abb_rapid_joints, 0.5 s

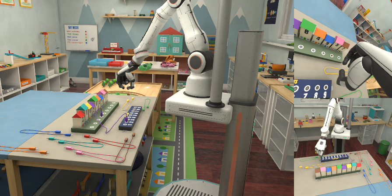R joints 16 21 123 -88 -2 76, 603 -133 911, -3 -11 -99, 100 -8 -2, 9, tips 24 45 155, 25 89 156, 9 62 105, -14 57 94, -30 55 84. Torso joints 576. Base. Camera -274 1303 1338, 43 -86 -28, -89 -45 2
MoveAbsJ [15.9,21.3,122.7,-88.4,-1.8,76.5], vmax, fine, tool0;
g_MoveTo 8.6;
Set_thumb [24.4,45.2,154.6];
Set_index [24.8,88.6,156.5];
Set_middle [9.2,61.6,105.3];
Set_ring [-14.3,57.1,93.8];
Set_little [-30.1,55.4,84.3];
Set_torso [575.8];
Set_base [0.0,0.0,0.0];

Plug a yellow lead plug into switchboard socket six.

MoveAbsJ [13.9,23.9,118.9,-85.4,11.7,85.1], vmax, fine, tool0;
g_MoveTo 8.8;
Set_thumb [23.6,45.2,153.9];
Set_index [24.6,88.9,156.7];
Set_middle [9.2,61.8,105.6];
Set_ring [-14.4,57.1,93.0];
Set_little [-29.6,55.3,84.3];
Set_base [-0.1,-0.1,0.0];
